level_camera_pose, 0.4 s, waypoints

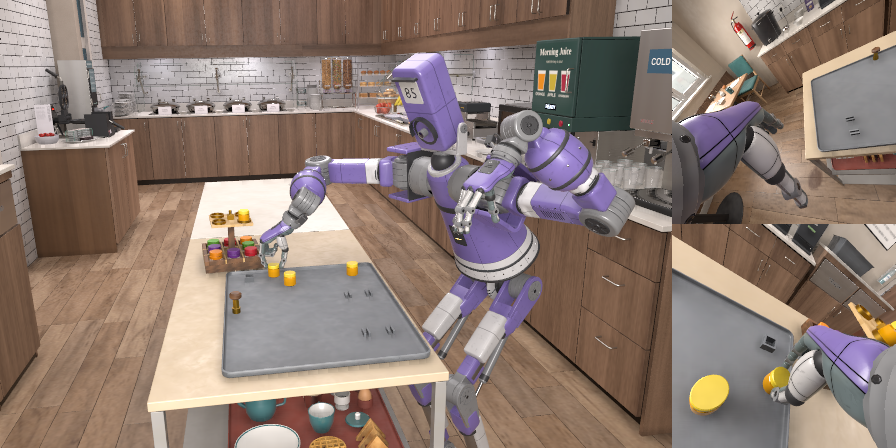R -202 589 1675, 0 100 0, -100 0 4, 19, tips 15 23 125, 15 70 126, 7 44 74, -10 40 66. L 298 332 1195, 0 100 0, 83 0 56, 96, tips 15 12 123, 21 -106 124, 4 -106 125, -13 -107 122. Base. Camera 632, 0 27 96, 100 2 0
R450647669500600500400500504019t500500500i500500500m500500500r500500500 L575583549500600500583500556096t500500500i500500500m500500500r500500500 B500500500

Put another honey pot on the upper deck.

R449645669500600500400500504002t502518495i503480494m500500497r500500498
